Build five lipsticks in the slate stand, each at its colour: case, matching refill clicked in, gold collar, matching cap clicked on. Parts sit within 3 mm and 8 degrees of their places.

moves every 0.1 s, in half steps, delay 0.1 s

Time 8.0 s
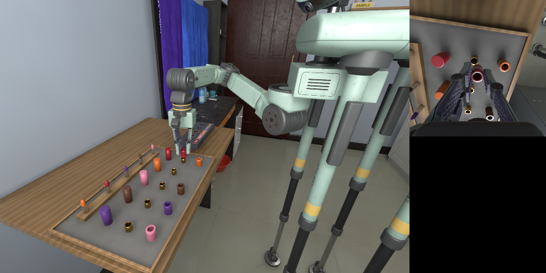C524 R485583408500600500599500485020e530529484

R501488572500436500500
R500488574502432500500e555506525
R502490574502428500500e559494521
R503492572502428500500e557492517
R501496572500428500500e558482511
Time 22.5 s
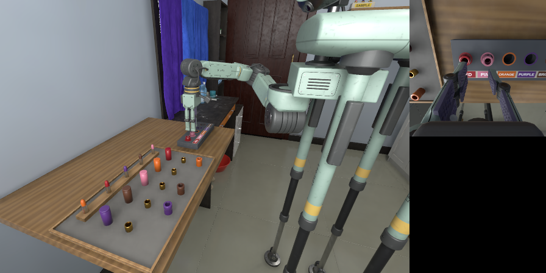C524 R492579450500600500533500594038e569531496

R517496399e459468486
R517500403
R517502399
R517506399
R517512403e419504480
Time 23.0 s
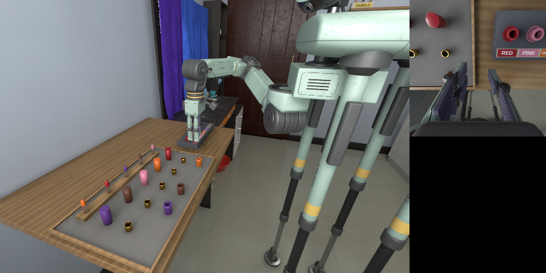C524 R497579420500600501533499594038e553521490

R514520413e419516482
R511530428
R506532454
R503528478
R500516494
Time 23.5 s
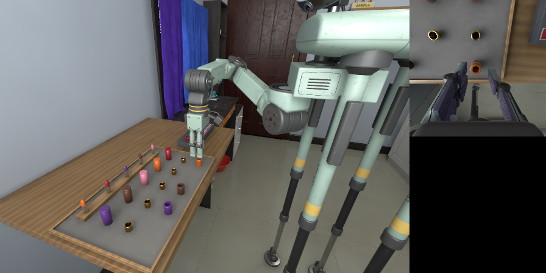C524 R500586404500600501533499594038e538523486

hold
R500500500
hold
R500502500
R500512500
R500522500
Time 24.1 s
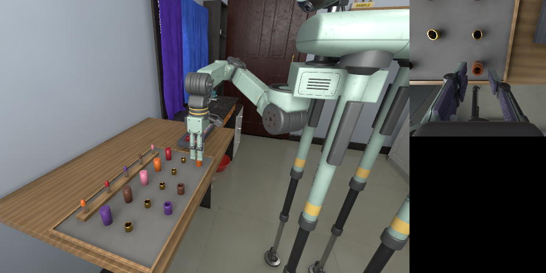C524 R500587404500600500533500594038e538523486

R500528500
R502526500
R500516500
hold
hold
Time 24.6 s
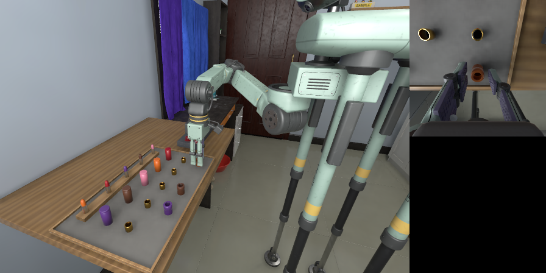C524 R500593404500600500533500594038e537526486

hold
R500500500500500500478
hold
hold
hold
hold
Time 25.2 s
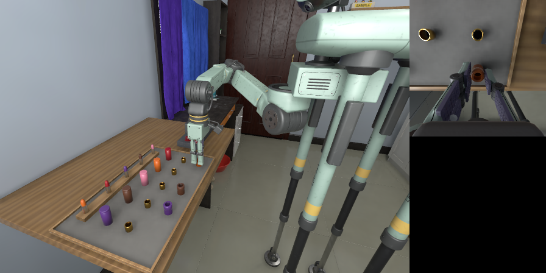C524 R500592404500600500533500594021e536526486

hold
hold
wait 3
R500492502
R500480502
R499470518
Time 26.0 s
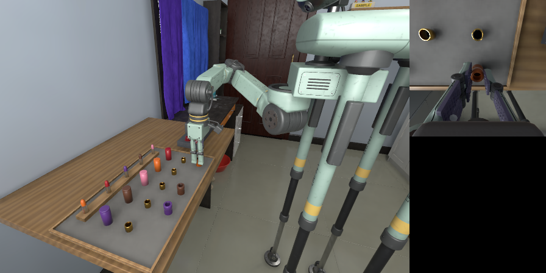C524 R500592404500600500533500595020e537526486

R496468546
R495468572
R494474588
R493478598
R493480598
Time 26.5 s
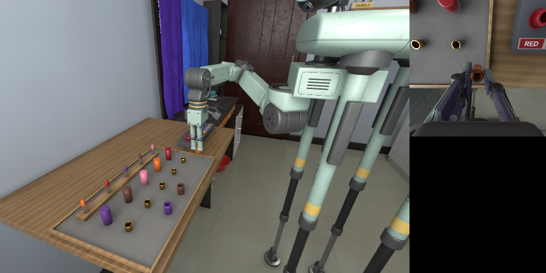C524 R498583421500600499533501594020e555529494

R491480598
R491482598e560510509
R491484602
R493488600e554494501
R491492598e552476495
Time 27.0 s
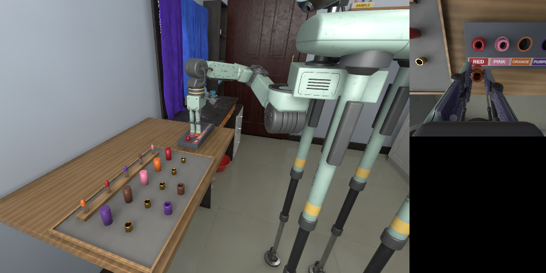C524 R496578446500600499533501594020e569534497

R491498598e540488496
R494510584
R495526562
R496532536
R497528514
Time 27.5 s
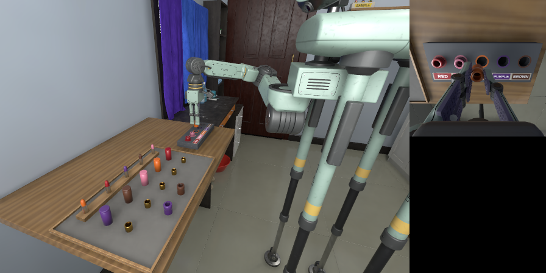C524 R494580469500600499533501594020e579534497

R500518502
hold
hold
hold
R500506500
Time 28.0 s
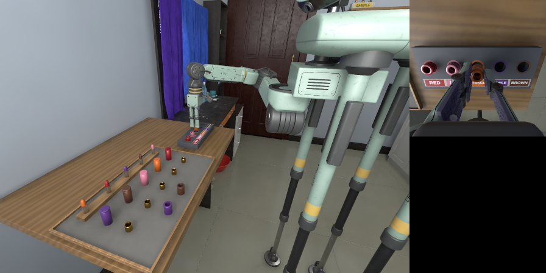C524 R494584471500600500533500594020e580536497

R500514500498500500500
R500518500
R500520500
R500518500
R500516500
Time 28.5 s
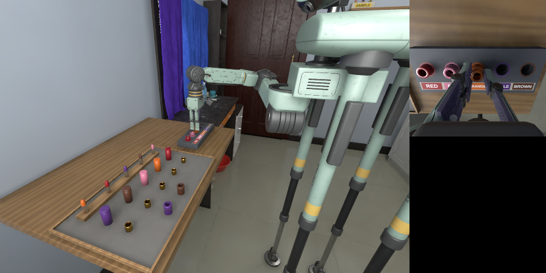C524 R494588471500600499533501594020e580538498

R500512500
R500508500
hold
hold
R500500500500500500517
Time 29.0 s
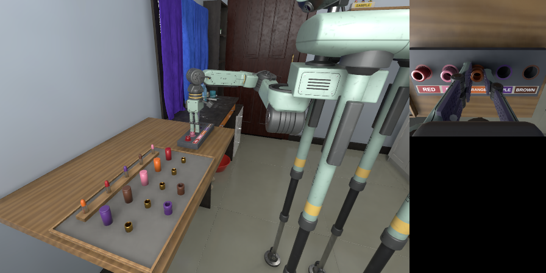C524 R494590471500600499533501594020e580539498

hold
hold
hold
hold
hold
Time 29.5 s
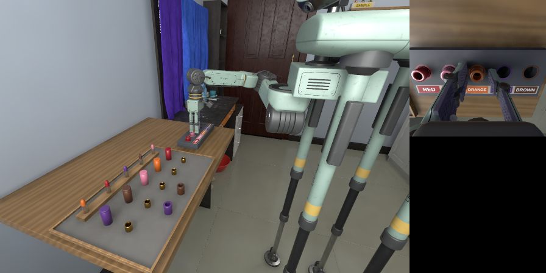C524 R494590471500600499533501594038e580539498

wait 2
R500484500
R498466498
R497448484
R496438466
R493454436
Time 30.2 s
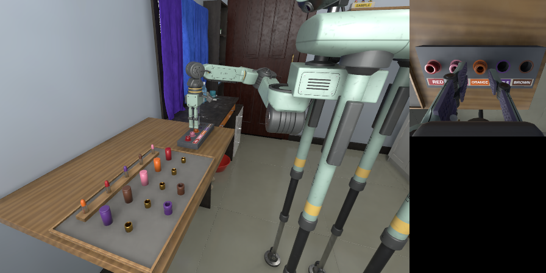C524 R494582468500600499533501594038e579536497

R488474407
R487492393
R487498391e437468487
R487500389
R485502389
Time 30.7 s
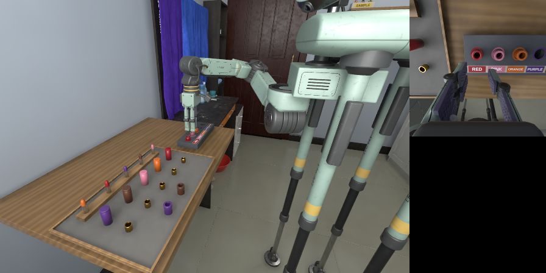C524 R491577442500600500533500594038e566527495

R485504391
R487506391
R487506391e401502467
R487506391e398508461
R485508391e402498451
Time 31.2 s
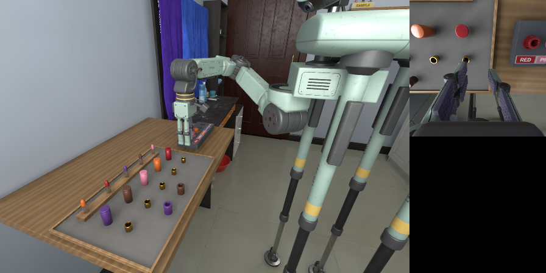C524 R488578412500600500533500594038e542522487

R487508391500500500500e397510443
R487508389e397512435
R485508391
R485508393e416506422
R487508391e414524416
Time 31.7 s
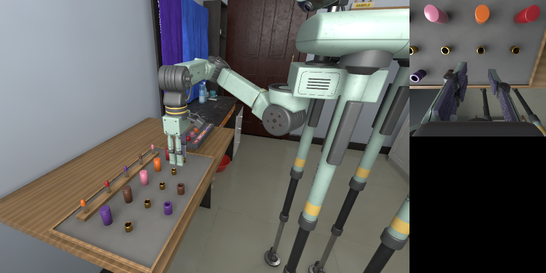C524 R484580383501600500533499594038e515522470

R485512391e424516410
R487512395e440502409
R489512399
R488516413
R491518439
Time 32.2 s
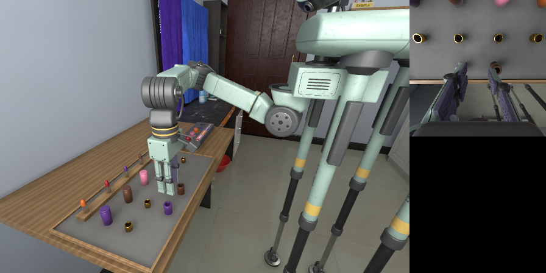C524 R481583354501600500533499594038e496525445

R494520464
R497512486500500502500
hold
hold
hold
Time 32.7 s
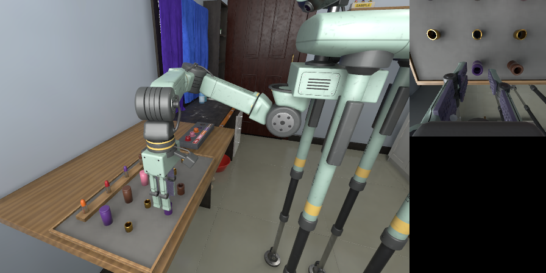C524 R480586347500600501533499594038e492526436

R500512500
R500524500
R500528500
R500526500
R500516500
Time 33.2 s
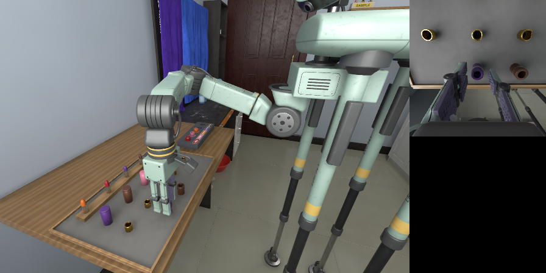C524 R480591347500600500533500594038e492528437

hold
hold
hold
R500500500500500500478
hold
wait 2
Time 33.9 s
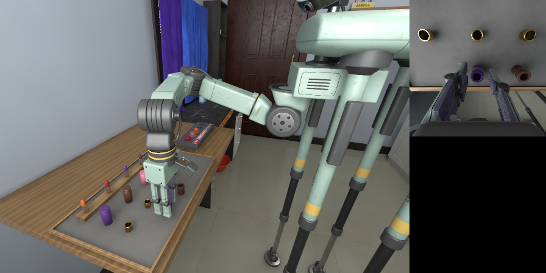C524 R480593347500600500533500595033e492529437

hold
hold
hold
hold
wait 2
R500492500
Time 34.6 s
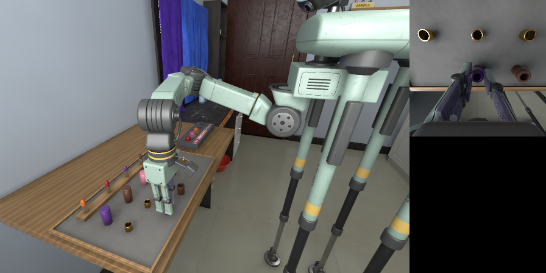C524 R480593347500600500533500595020e492529437

R500478500
R500458508
R501442520
R506446546
R512466577
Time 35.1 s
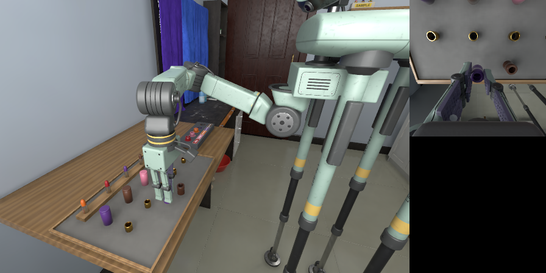C524 R480583350500600500533500595020e493525439

R513484599
R515490607
R515492607
R515494605
R515496605
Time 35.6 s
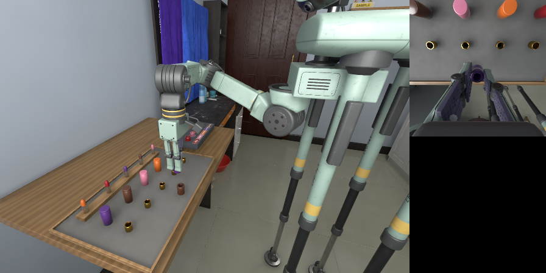C524 R484578377499600500533500594020e507525462

R515496605
R517496607
R515496605
R515498605e591516560
R515498607e606490551
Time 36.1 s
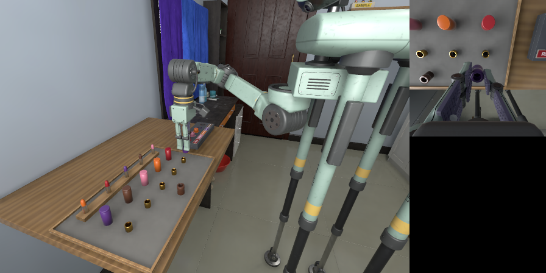C524 R488577406500600500533500595020e527531483

R515496605e602492541
R515496607e598508537
R515498605500500500500e599496525
R515498605e595492517
R515498605e584504512
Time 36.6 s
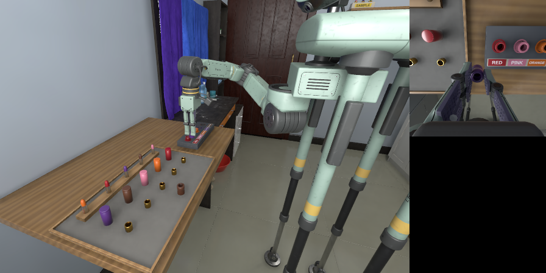C524 R492576435500600500533500595020e556531494

R513502605e582496506
R515502607e574492500
R515500603e562506501
R515506603e552520503
R515510603e544524502
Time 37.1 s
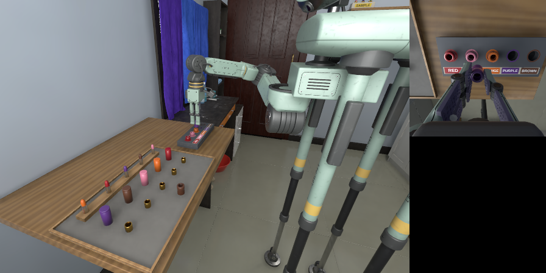C524 R496576464500600499533501595020e577532496

R512516591e534522502
R509526568
R506532542
R501528518
R498520504
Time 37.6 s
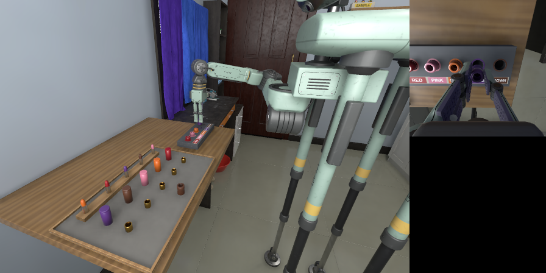C524 R498583483500600500533500594020e586538497

R498508498
hold
hold
hold
R500506500
R500512500
